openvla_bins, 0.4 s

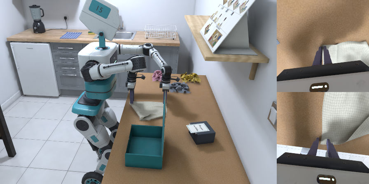R -48 66 1716, 0 88 47, -11 46 -88, 33. L 200 74 1700, 0 88 47, -10 47 -88, 8. Base. Camera 1673, 0 -88 -47

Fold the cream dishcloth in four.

128 128 130 128 128 127 55 128 128 128 128 128 128 15 128 128 128
